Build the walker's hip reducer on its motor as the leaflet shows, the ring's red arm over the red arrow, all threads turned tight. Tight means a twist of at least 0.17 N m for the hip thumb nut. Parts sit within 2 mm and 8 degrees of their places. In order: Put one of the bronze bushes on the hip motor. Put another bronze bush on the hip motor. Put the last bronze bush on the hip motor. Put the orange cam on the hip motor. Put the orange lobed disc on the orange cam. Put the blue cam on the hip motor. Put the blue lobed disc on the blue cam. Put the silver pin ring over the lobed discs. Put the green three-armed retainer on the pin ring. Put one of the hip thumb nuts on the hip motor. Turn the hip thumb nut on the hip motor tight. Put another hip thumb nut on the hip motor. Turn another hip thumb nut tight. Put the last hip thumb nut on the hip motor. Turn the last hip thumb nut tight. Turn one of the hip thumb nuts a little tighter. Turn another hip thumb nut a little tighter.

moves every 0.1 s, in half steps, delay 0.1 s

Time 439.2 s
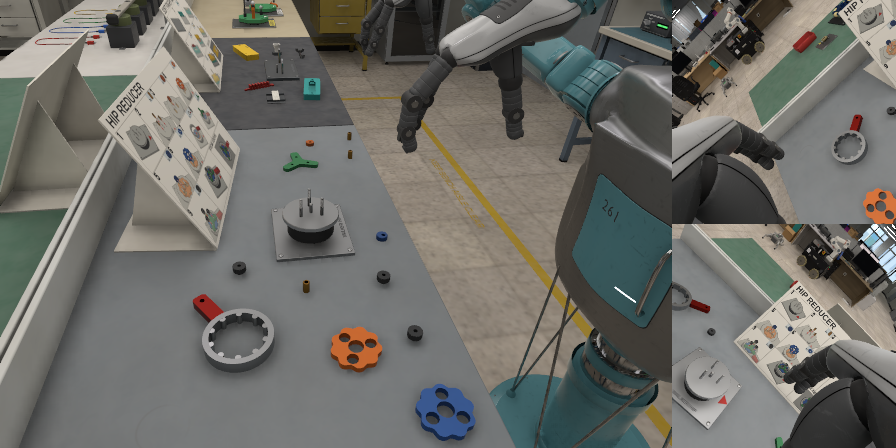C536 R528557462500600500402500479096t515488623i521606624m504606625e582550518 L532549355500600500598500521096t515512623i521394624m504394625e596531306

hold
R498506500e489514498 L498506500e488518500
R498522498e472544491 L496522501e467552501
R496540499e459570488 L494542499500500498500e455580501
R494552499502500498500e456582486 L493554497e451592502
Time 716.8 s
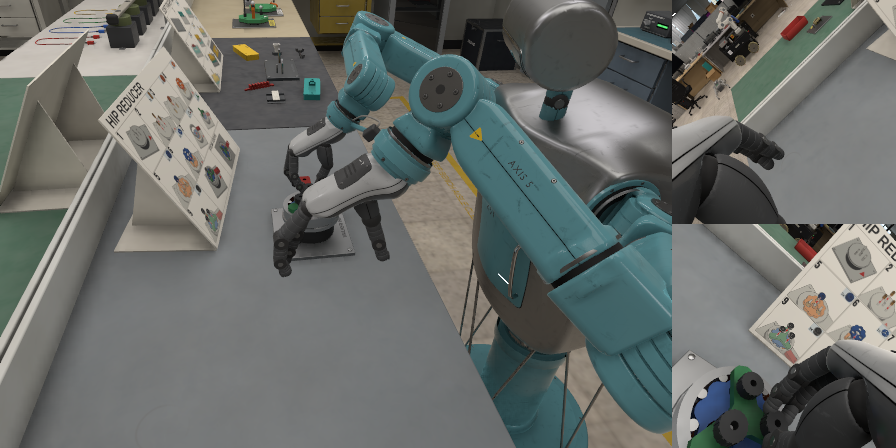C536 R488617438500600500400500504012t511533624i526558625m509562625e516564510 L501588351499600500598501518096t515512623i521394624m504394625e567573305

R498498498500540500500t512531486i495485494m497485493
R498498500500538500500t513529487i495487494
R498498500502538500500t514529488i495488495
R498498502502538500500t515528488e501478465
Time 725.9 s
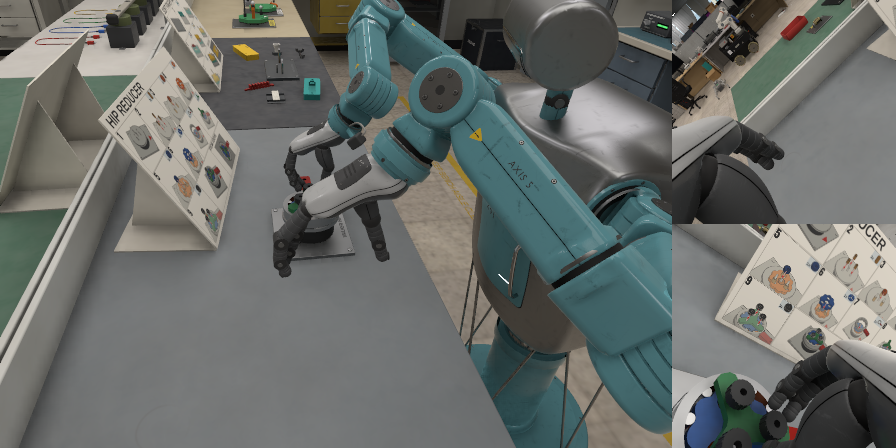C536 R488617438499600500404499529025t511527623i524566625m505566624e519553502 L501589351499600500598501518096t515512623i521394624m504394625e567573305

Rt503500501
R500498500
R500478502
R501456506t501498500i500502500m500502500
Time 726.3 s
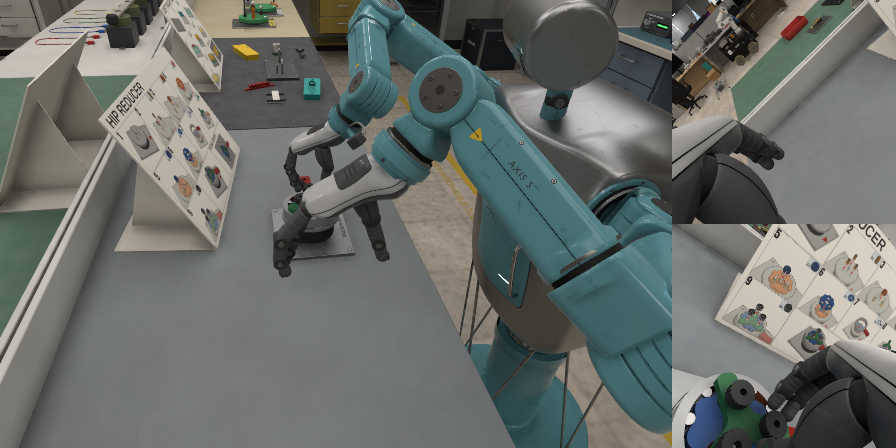C536 R488616438500600500404499529026t514526624i524567626m506567625e519553502 L501589351499600500598501518096t515512623i521394624m504394625e567573305

R504442530500496500500t501493500i500508500m500508500
R508436562500488500500t501488500i500512500m500512500
R512440591500482500500t500490500e550498606
R513448605500478498500e560512614
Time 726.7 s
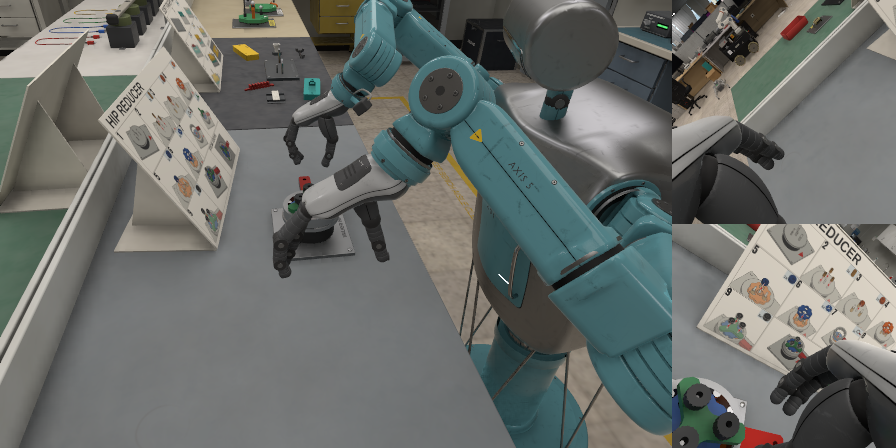C536 R489604447499600500403499524043t515518625i524576626m506576625e524551511 L501589351499600500598501518096t515512623i521394624m504394625e567573304

R512458598500480498500
R510468582500484500500
R508476562502488500500
R505482544e517528535
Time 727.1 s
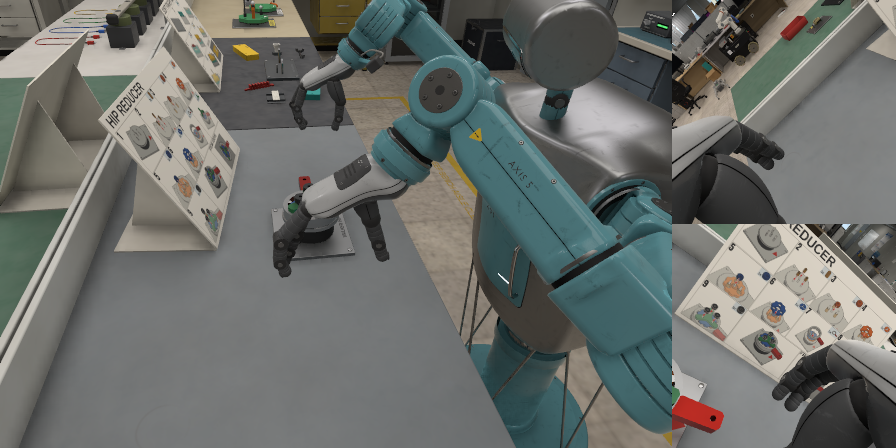C536 R492595468499600500400500509050t515514624i524579626m506579625e537557536 L501589351499600500598501518096t515512623i521394624m504394625e567573304

R503488524e504522518
Re499510506
R500500500500498500500
hold
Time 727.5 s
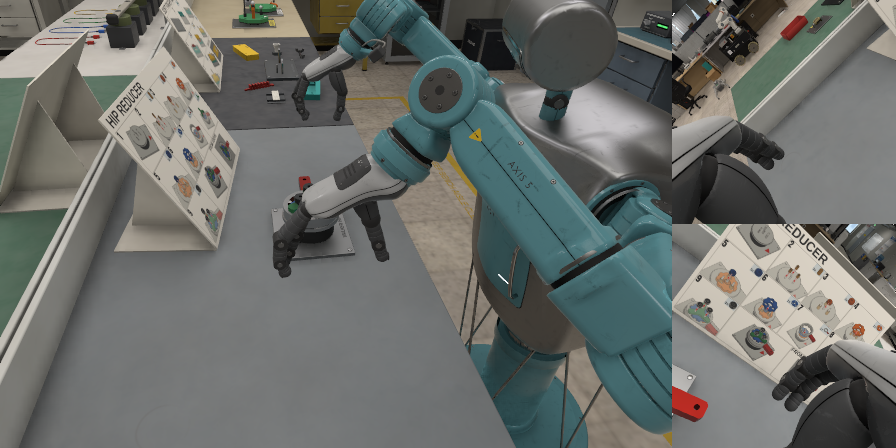C536 R492593471500600500400500508050t515514624i524579626m506579625e538560538 L501589351499600500598501518096t515512623i521394624m504394625e567573304

hold
hold
hold
hold
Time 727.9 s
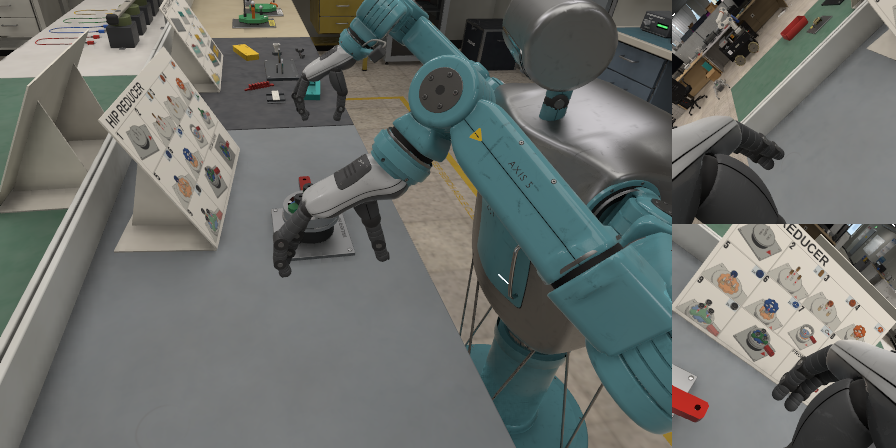C536 R492593471500600500400500508050t515514624i524579626m506579625e538560538 L501589351499600500598501518096t515512623i521394624m504394625e567573305

hold
hold
hold
hold
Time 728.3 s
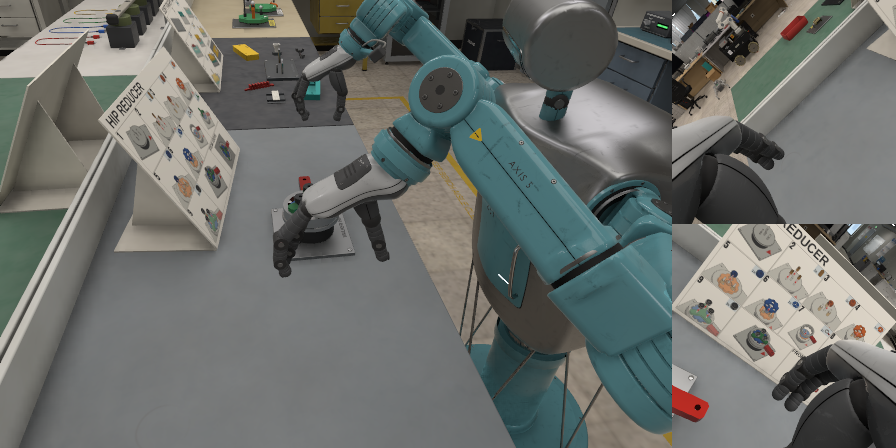C536 R492593471500600500400500508050t515514624i524579626m506579625e538560538 L501589351499600500598501518096t515512623i521394624m504394625e567573305

done
